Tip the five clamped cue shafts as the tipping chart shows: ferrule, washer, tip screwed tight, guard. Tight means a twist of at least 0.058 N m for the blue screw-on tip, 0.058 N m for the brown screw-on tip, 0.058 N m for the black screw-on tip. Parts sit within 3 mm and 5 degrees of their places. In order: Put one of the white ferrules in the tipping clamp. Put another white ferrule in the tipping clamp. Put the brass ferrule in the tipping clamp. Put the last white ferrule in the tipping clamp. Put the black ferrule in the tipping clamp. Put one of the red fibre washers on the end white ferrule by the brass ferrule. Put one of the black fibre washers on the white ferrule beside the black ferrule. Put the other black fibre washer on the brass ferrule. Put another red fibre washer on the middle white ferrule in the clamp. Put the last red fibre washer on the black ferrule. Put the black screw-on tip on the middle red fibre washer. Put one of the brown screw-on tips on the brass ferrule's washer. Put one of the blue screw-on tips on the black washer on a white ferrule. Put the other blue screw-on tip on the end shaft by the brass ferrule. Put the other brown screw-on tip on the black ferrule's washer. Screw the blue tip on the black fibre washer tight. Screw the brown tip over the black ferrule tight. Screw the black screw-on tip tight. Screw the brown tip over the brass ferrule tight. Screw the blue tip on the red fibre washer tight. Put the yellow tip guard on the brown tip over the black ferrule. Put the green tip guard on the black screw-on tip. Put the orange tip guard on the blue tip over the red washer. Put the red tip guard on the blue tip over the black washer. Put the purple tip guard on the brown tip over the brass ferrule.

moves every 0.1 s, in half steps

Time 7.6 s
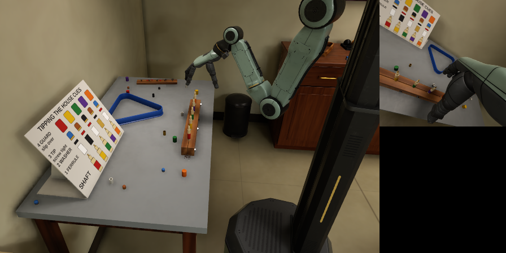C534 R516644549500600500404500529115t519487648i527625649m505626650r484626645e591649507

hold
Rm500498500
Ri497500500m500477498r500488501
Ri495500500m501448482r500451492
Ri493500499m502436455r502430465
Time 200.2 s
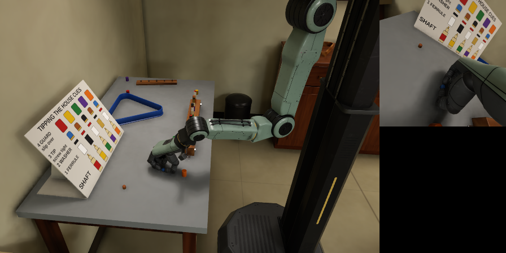C534 R475698457497600501407497536005t522539629i524574631m507552589r486549579e588652477

Rt500501500i500495500
Rt500501500i500495500
Rt500502500i500495500
Rt500499499i500499499
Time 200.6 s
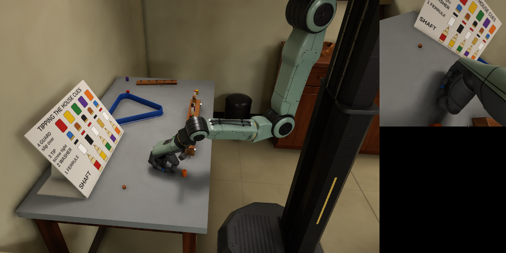C534 R475697457497600501407497536002t522540629i524569631m507552589r486549579e588652477

Rt500502498i500498498m500500499r500500499
Rt501504497i501496497m501500496r500500496
Rt501505498
Rt501505499i501496499m500500496r500500496
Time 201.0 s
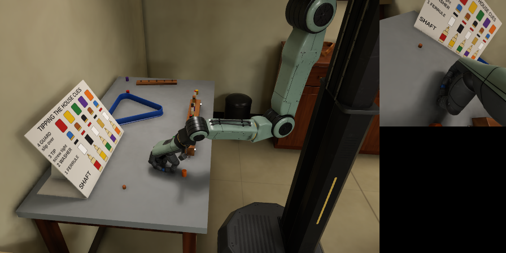C534 R475698457497600501407497536001t522540628i525568630m508552586r487549576e588652477

Rm500500496r500500497
Rm500500496r500500497
Ri500495498m500500496r500501497
R502490501t500505498m500500496r500501497
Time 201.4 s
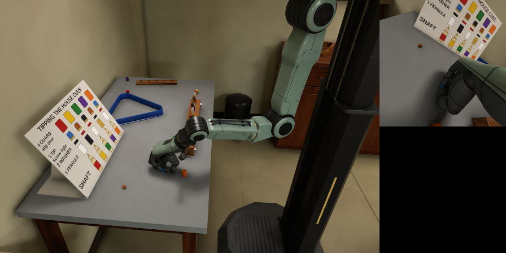C534 R475698457497600501407497536000t523541628i525568631m508552581r487549572e588652477

R502472504
R502452511i501495498m500501497r500501497
R504436522
R506428539500502500500
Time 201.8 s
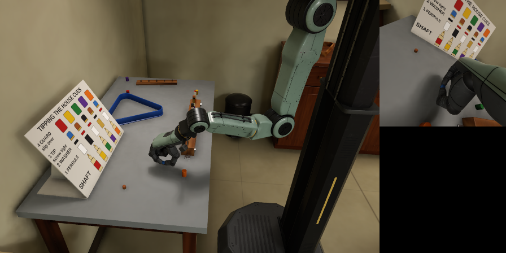C534 R476688460497600501407496536001t522541628i525568631m508553577r486550569e587652478

R508426557m500501498r500501498
R511432573
R514440582
R517448589
